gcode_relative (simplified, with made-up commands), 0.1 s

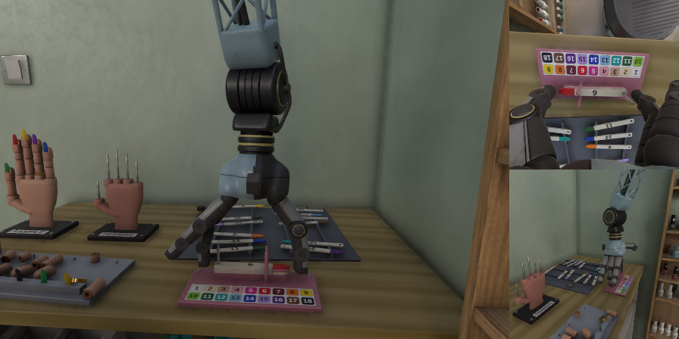R 336 -479 47, -9 5 -99, 26 97 3, 138, tips 0 -82 176, 30 125 157, 0 80 178, -30 125 156. Base. Camera -134 -397 284, 97 -18 -18, -18 -98 0

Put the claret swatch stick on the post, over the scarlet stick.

G91 G1 X11.2 Y-8.1 Z5.6 A0.0 B0.0 C0.0 S130.2
M100 (thumb) 0.0 2.1 0.5
M100 (index) 0.0 -1.6 1.4
M100 (middle) 0.0 -3.5 1.0
M100 (ring) 0.0 -3.4 2.9
